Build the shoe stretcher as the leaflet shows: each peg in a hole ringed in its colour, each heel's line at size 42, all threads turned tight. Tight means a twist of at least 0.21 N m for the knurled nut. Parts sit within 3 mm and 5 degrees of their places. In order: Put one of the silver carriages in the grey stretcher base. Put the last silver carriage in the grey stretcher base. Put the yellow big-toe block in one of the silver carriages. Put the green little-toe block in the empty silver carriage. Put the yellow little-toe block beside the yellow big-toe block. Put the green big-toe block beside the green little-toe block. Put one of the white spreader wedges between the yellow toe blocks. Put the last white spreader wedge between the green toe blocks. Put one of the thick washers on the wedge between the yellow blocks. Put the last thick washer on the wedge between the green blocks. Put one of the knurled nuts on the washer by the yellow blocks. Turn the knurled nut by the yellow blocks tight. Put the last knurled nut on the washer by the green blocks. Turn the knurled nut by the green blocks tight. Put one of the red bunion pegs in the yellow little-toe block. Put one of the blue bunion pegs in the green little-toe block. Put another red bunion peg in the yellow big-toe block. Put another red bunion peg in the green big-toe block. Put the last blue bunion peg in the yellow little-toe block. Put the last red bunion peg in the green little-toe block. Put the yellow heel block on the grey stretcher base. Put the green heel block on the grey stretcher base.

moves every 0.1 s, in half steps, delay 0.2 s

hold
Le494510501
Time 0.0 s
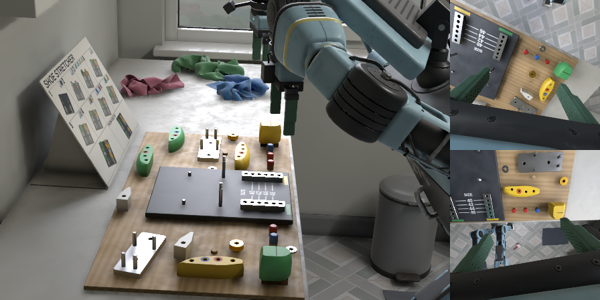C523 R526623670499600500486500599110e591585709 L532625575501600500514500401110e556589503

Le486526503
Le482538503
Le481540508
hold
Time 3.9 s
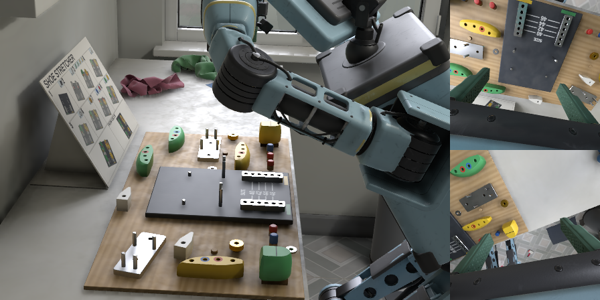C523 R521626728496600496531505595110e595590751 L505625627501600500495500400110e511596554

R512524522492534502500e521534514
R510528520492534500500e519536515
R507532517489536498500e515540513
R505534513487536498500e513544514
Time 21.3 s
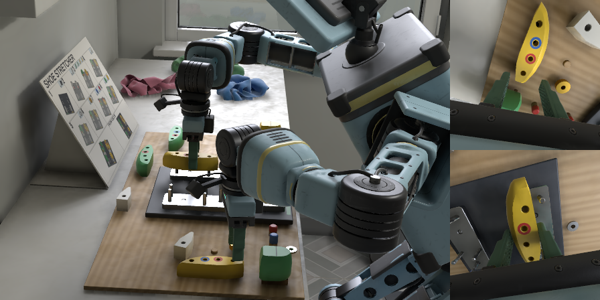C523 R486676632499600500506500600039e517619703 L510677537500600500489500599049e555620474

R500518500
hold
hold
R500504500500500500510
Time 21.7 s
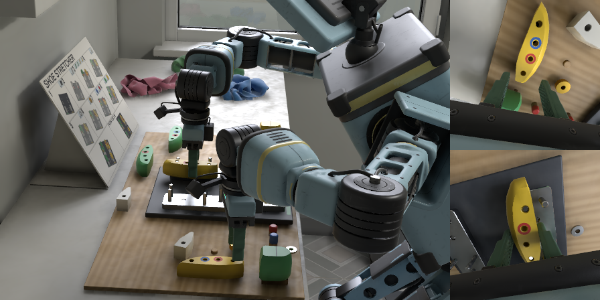C523 R486679632499600500506500600039e517621702 L510677537500600500489500599049e555620474

hold
hold
hold
R500480502
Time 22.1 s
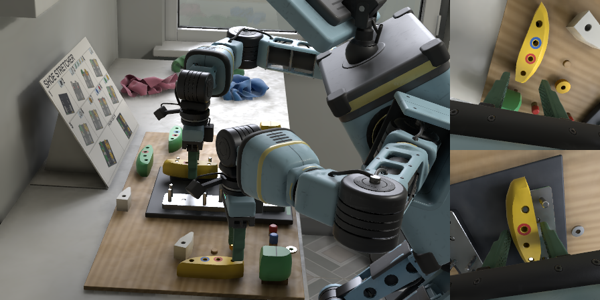C523 R486680632499600500506500600049e516621702 L510677537500600500489500599049e555620474

R500448500e505468503
R495430517500488500500e508460511
R491432547500468500500e519468535
R483458581500446498509e526488558
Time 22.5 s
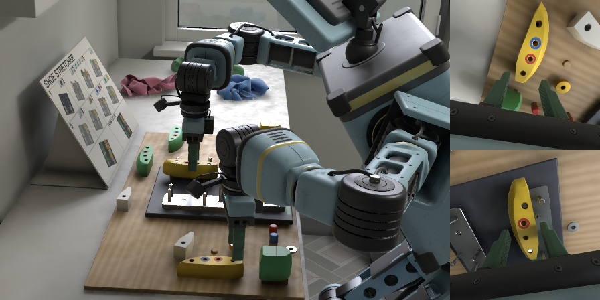C523 R486671633499600500503500600049e517616704 L510677537500600501489499599049e555620474

R478488604500426500500e530506570
R476510617500416500500e537520576
R478516616502416500500e541518572
R476518615502416500500
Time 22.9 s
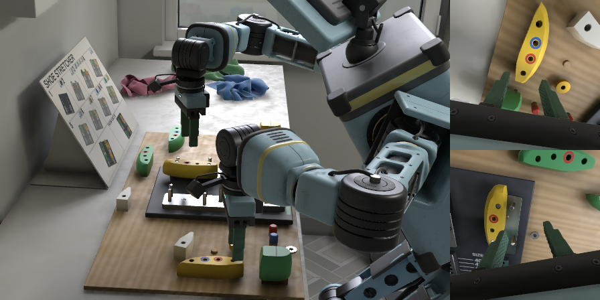C523 R482666654500600499454500589058e524616718 L510677537500600501489499599049e555620474

R476518615500416500500
R478520614500418500500
R477520612500420502500
R478524604502424502500e536510538
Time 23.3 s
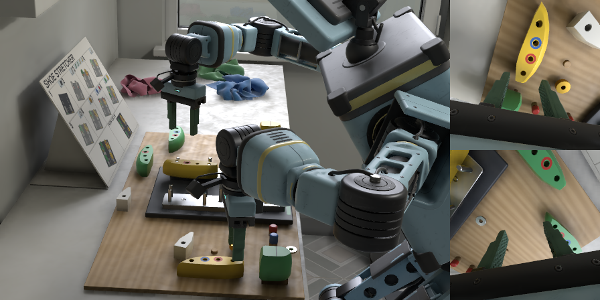C523 R477670680500600499411500546058e533621731 L510677537500600501489499599049e555620474

R483526581502440500500e523508524
R488522553500460500500e515510515
R495514525500478500500e507506507
R498504509
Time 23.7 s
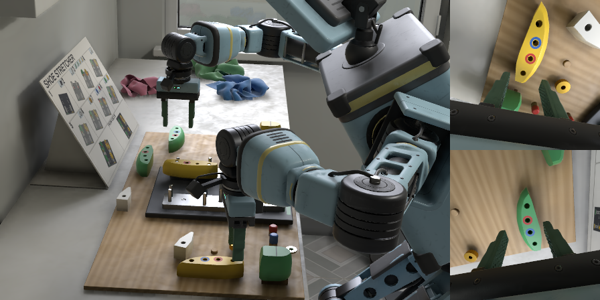C523 R473675696500600500400500506058e538623736 L510677537500600500489500599049e555621474

hold
hold
hold
hold
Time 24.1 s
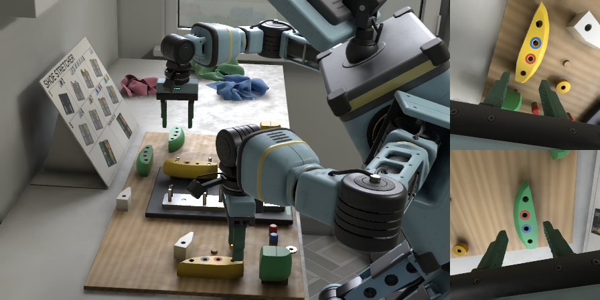C523 R473676698500600500400500500058e539623737 L510677537500600500489500599049e555620474

R500514498
R500530498
R500538500
R500536500
R500528500
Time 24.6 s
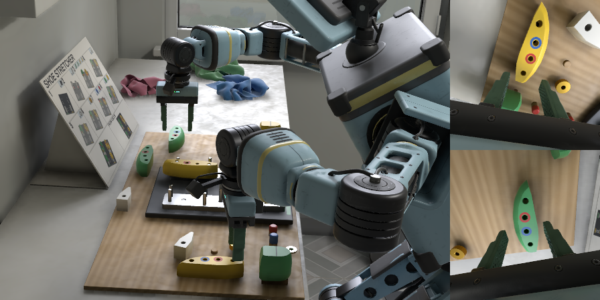C523 R473680698500600500400500500058e539626737 L510677537500600500489500599049e555620474

R500520500
R500512500
hold
hold
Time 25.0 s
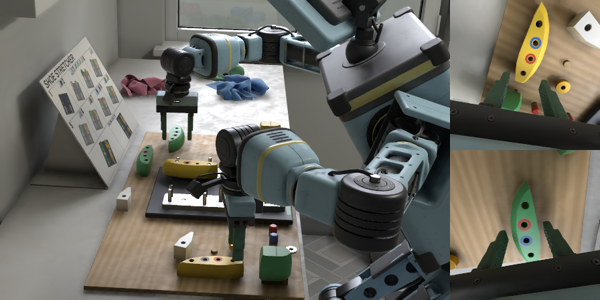C523 R473686698500600500400500500058e539628737 L510677537500600500489500599049e555620474

hold
R500498500500500502460
R500498500500500500460
R500500500500500500460
R500500500500500500460
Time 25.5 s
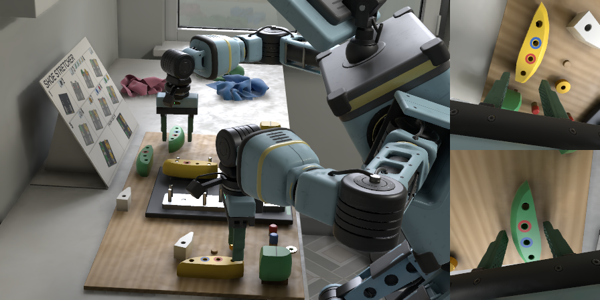C523 R473686698500600500400500500058e539628737 L510677537500600500489500599049e555620474

R500500500500500500490
R500500500500500500490
R501488494500504500490
R502464481500510500500
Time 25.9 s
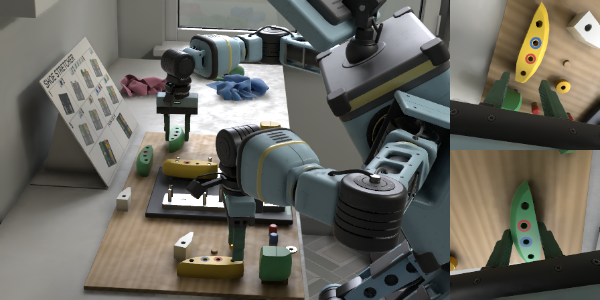C523 R473686698500600500400500500041e539628737 L510677537500600500489500599049e555620474

R505446454500520500500e482472483
R509448421500534500500e470470469
R513458398500544500500e461478459
R515466389500550500500e458484451
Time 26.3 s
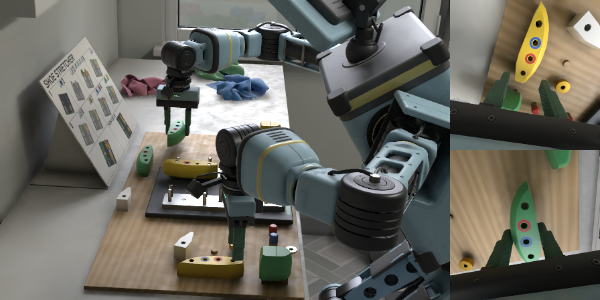C523 R474677688499600500401499516041e536623734 L510677537500600500489500599049e555620474

R514470385500552500500e454482442
R514476383500554498500e455480436
R514480383500554498500
R514478383498554500500
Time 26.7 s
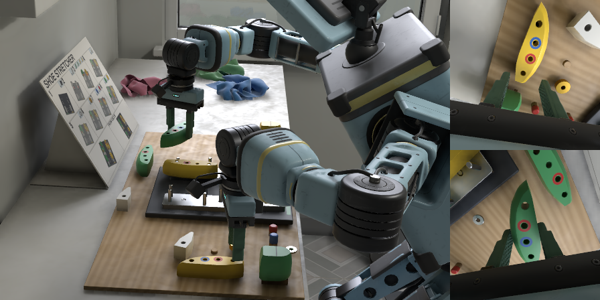C523 R477671664500600501414500551041e526619722 L510677537500600500489500599049e555620474

R516484385498552500500
R514482383500552500500e465484413
R513484381500554500500e470480410
R514486383500554500500e476482407
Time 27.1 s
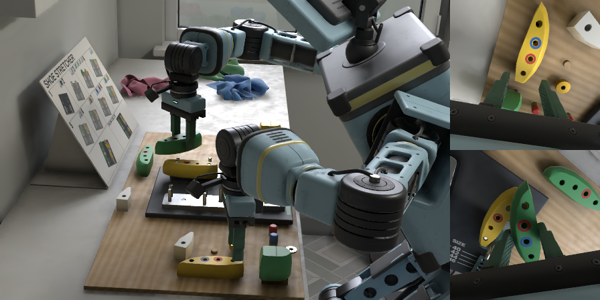C523 R480666638500600500441500581041e518616704 L510677537500600500489500599049e555620474

R516488383498554502500e481486402
R516492383498554502500e486490399
R515500387500552500500e495492399
R512506396500548500500
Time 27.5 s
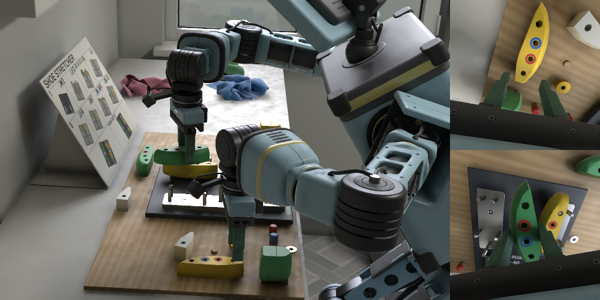C523 R483664613500600500477500597041e513613683 L510677537500600500489500599049e555620474

R509518421498536500500
R507528452498522500500
R502526477500512500500
R500512492
